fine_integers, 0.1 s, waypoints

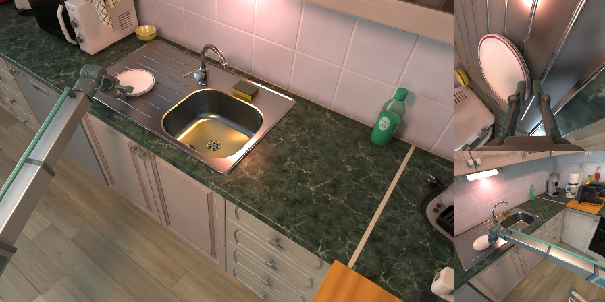R 1029 386 37, 53 22 -82, -76 -31 -57, 16. Base. Camera 368 -672 959, 54 40 -74, 60 -80 0
102944,38578,3738,-21575,14496,-4574,1580,0,0,0

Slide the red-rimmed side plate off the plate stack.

104364,39030,3699,-21590,14642,-4651,1580,-43,1,0
